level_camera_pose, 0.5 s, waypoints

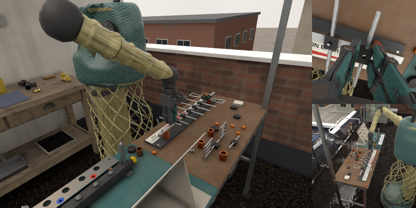R 46 500 848, 0 100 0, -64 0 -77, 23. Base. Camera 616, -2 44 90, 100 5 0
R511625462500600500436500423023 B500500500

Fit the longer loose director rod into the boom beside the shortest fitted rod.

R511629462500600500436500423014
